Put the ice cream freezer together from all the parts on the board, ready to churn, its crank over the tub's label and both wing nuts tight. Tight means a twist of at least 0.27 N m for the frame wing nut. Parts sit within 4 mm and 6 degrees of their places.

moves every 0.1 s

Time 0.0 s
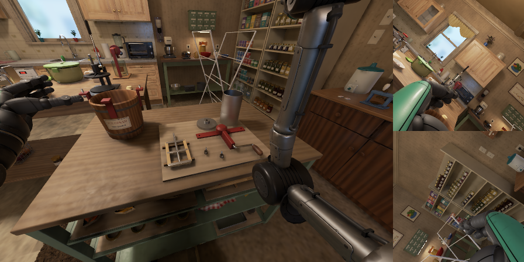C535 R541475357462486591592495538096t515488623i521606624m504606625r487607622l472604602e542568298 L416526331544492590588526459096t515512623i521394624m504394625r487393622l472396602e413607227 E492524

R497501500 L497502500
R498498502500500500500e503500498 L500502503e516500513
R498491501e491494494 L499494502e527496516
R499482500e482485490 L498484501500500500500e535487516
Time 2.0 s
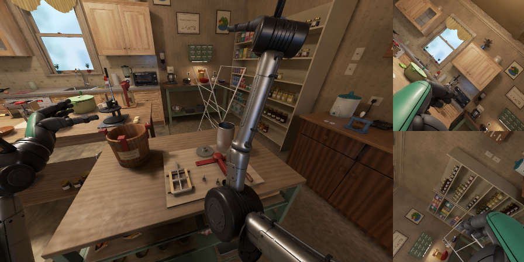C528 R538481371461486591592495539096t515488623i521606624m504606625r487607622l472604602e511571294 L414532345544492590588526459096t515512623i521394624m504394625r487393622l472396602e432611245 E492524

B503499511
B508499524
B512498538
B517498551
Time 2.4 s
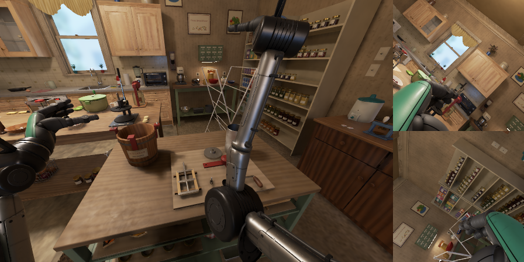C528 R538481371461486591592495539096t515488623i521606624m504606625r487607622l472604602e512570293 L414532345544492590588526459096t515512623i521394624m504394625r487393622l472396602e432611246 E492524

B520498561
R497502504 B523498569
B524498575
B525498579
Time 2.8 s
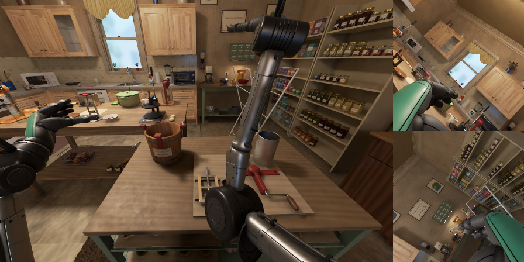C528 R538481371461486591592495539096t515488623i521606624m504606625r487607622l472604602e513570292 L414532345544492590588526459096t515512623i521394624m504394625r487393622l472396602e433611245 E492524

B525498579
B524497576
B523497571
B521499565
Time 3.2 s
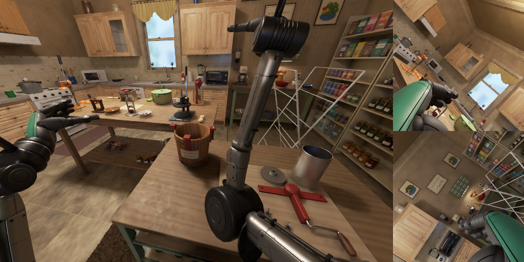C528 R539481371461486591592495539096t515488623i521606624m504606625r487607622l472604602e514571293 L414532345544492589588526459096t515512623i521394624m504394625r487393622l472396602e434611246 E492524

B518500554
B513499541
B509498527
B504499513
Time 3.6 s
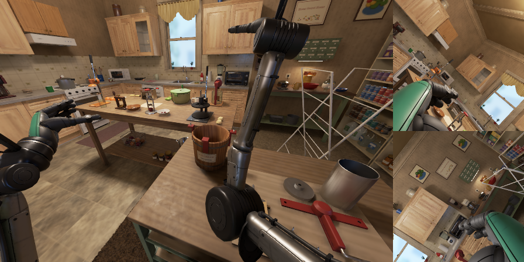C528 R539481372461486591592495539096t515488623i521606624m504606625r487607622l472604602e513571294 L415532346544493589588526459096t515512623i521394624m504394625r487393622l472396602e434611246 E492524

hold
hold
hold
hold
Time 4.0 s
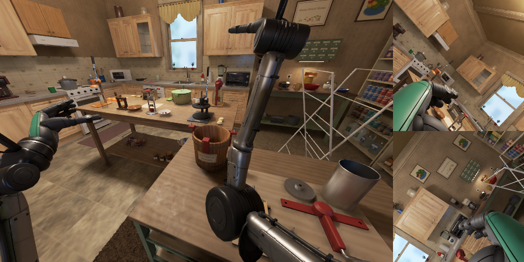C528 R540481372461486591592495539096t515488623i521606624m504606625r487607622l472604602e513571296 L415532346544492590588526459096t515512623i521394624m504394625r487393622l472396602e434611247 E492524

hold
hold
hold
hold
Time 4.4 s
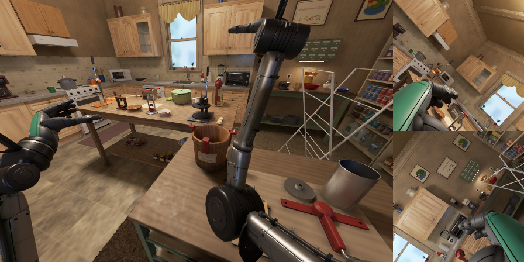C528 R540481372461486591592495539096t515488623i521606624m504606625r487607622l472604602e513571296 L415532346544492590588526459096t515512623i521394624m504394625r487393622l472396602e434611246 E492524

hold
hold
R497501501500500500500 L496502501500500500500 E494500
E474499
E443497
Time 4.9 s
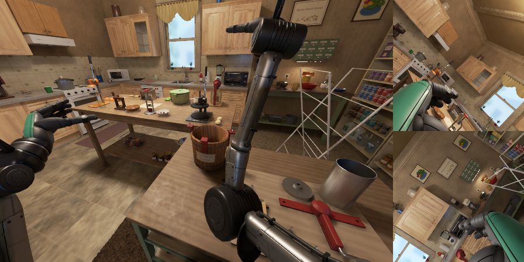C528 R536481372459486590591495541096t515488623i521606624m504606625r487607622l472604602e511571296 L411532343541492591589526462096t515512623i521394624m504394625r487393622l472396602e433611245 E490524

E414496
E402495
E412496
E442497
